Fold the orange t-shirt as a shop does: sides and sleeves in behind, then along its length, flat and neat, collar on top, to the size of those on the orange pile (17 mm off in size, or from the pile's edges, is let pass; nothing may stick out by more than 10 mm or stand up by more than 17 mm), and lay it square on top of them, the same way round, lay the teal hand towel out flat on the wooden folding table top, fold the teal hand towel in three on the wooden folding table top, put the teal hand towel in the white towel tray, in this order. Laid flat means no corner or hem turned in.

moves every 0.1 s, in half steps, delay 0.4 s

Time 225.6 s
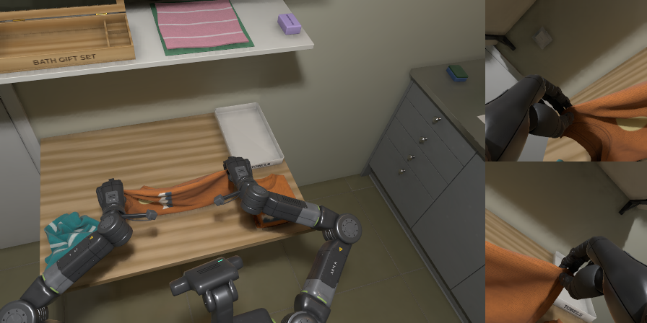C550 R506762454484584552474445580000t516546621i522560626m505558625r487553622l472555609e596759400 L418762426483584552526555420000t516455622i520441625m504441625r487447622l473444609e380759326

R494446518507500503500 L494448518507500503500
R492442520507500503500 L494444520507500503500
R491438524509500502500 L491438524509500502500
R491438526509500502500 L492438528509500502500e516476517
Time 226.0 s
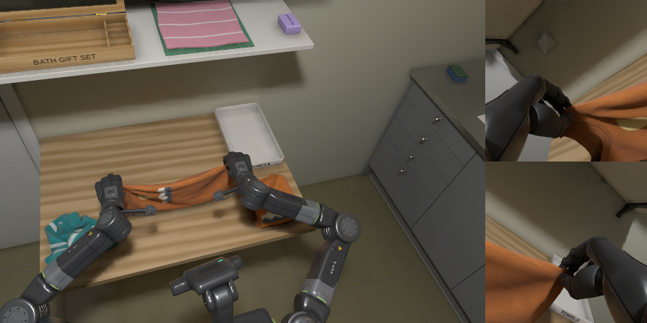C550 R505758456483583553475444579000t516546621i522560626m505558625r487553622l472555609e595757400 L418758428483583553525556421000t516455622i520441625m504441625r487447622l473444609e381757327

R492436530509500504500 L490436531511500502500
R491434533511500504500 L491434533511500504500
R490432539513500503500 L488430537513500503500
R487432542515500505500 L487430542513500505500
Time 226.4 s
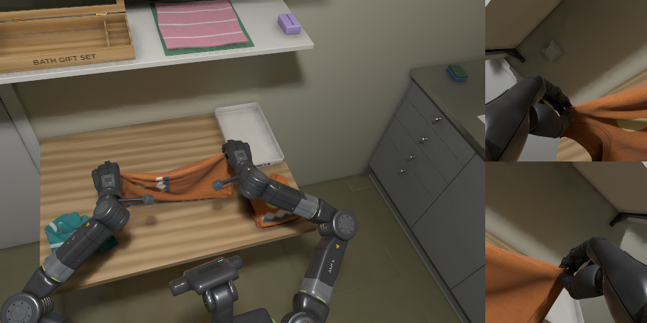C550 R503746461482580557475440576000t516547621i522560626m505558625r487553622l472555609e591754401 L416746433481580557524560424000t516455622i520441625m504441625r487447622l473444609e383754330

R485434544513500505500 L485436544513500505500
R485442546513500505500 L485442546513500505500
R486448550513500505500 L484450549515500503500e527488529
R484458550515500505500 L484458550515500503500e527490529
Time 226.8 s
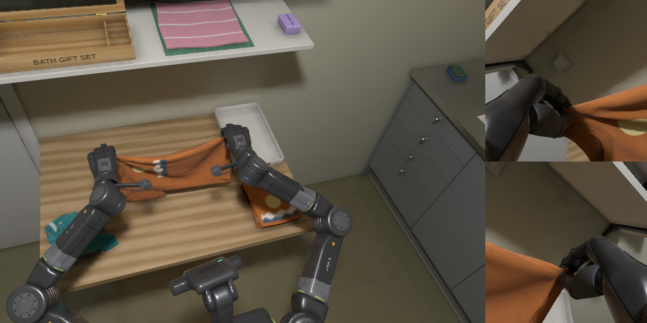C550 R501734469480576562477435572000t516547621i522560626m505558625r487553622l472555609e586750402 L413733440480575562523566428000t516455622i520441625m504441625r487447622l473444609e387750334

R485468552515500505500 L485468552515500505500e527494531
R483476555515500503500 L483474555513498505500
R483480555513500503500 L481480555513500505500
R483482553513500503500 L483482553513500503500
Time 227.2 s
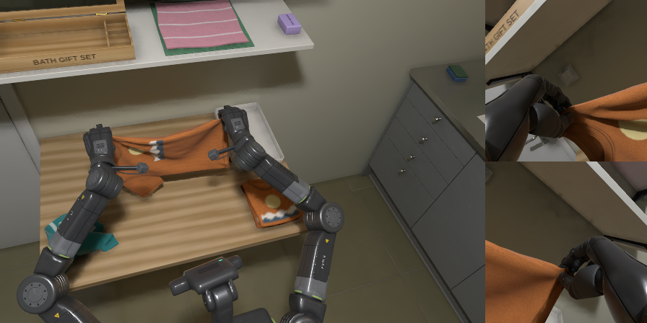C550 R498723479478569568479428566000t516547621i522560626m505558625r487553622l472555609e579747403 L410723450478569569521572434000t516455622i520441625m504441625r487447622l473444609e392747340

R484484550511500506500 L484486550513500503500
R484488549511500504500 L486488548511500504500
R487492544509500504500 L487492544511500504500
R488496537509500502500 L488494537
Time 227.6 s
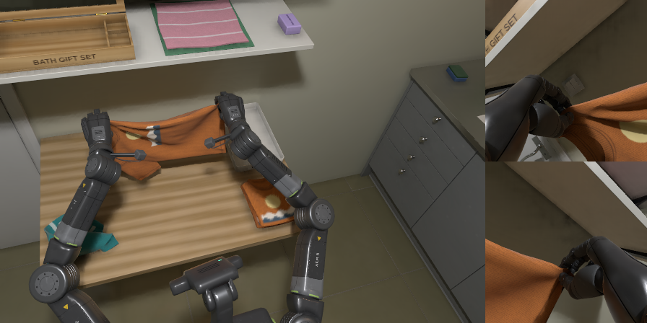C550 R494718490476563574480422560000t516547621i522560626m505558625r487553622l472555609e571746404 L407718462476563574519578440000t516455622i520441625m504441625r487447622l473444609e397746346

R494496522 L493496522506500501500
R497496507
R502496498
hold
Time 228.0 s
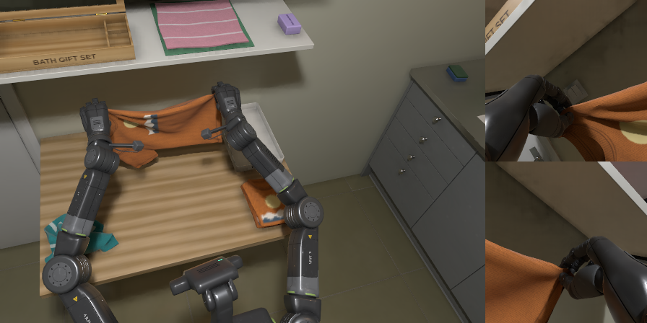C550 R491717500474558578482418555000t516547621i522560626m505558625r487553622l472555609e563746405 L403716471475557578517582445000t516455622i520441625m504441625r487447622l473444609e403747352

hold
hold
hold
L502498498
